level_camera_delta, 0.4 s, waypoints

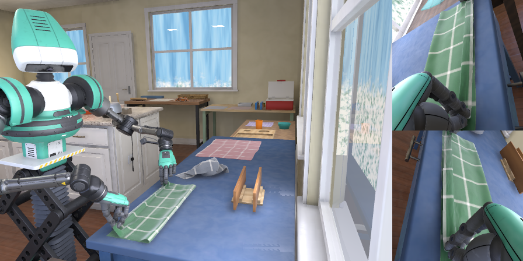R -274 483 866, -1 100 1, 68 0 73, 0, tips 14 40 124, 23 45 124, 6 50 125, -10 43 56, -22 42 51. L -155 482 1227, -1 100 0, -13 0 99, 0, tips 14 -42 124, 24 -49 125, 6 -51 124, -10 -43 56, -22 -41 51. Base. Camera 1329, -1 20 98, 100 3 0

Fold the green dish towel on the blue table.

R499500497500500500500t505532483i495489494m499486490r500500501l500500500 L501500504500500500501t505467482i494514493m499511493r500500501l500500500 B500500500
